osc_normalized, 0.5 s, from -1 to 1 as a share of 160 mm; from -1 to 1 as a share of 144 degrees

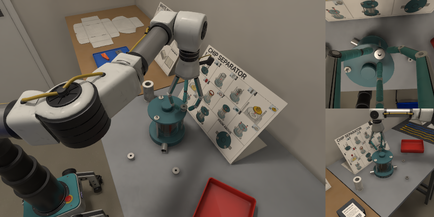R 707 -210 179, 0 0 -100, -54 -84 0, 37, tips 0 -25 199, 22 12 200, -21 12 200. Base. Camera 421 -658 705, 28 64 -72, 91 -41 -1

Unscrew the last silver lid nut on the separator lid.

[0.002, 0.000, -0.021, 0.000, 0.000, 0.000, 0.61, 0.000, 0.013, 0.000, -0.011, -0.002, -0.001, 0.019, -0.007, 0.000, 0.000, 0.000, 0.000]
